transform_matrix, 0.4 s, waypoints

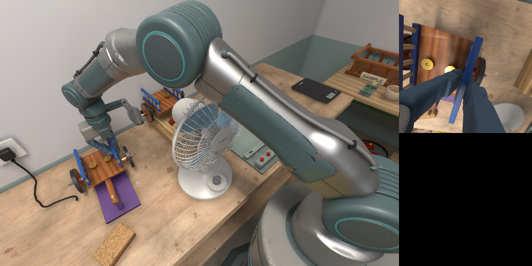R 689 169 123, -1 0 -100, -24 -97 1, 7. Base. Camera 131 303 658, 49 -52 -70, -75 -66 -4
matrix: 0.970 -0.242 -0.011 0.689 -0.242 -0.970 -0.003 0.169 -0.010 0.005 -1.000 0.123; gripper: 0.007
base: 0.000 0.000 0.000

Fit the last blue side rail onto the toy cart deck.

matrix: 0.970 -0.242 -0.009 0.689 -0.242 -0.970 -0.001 0.169 -0.008 0.003 -1.000 0.119; gripper: 0.000
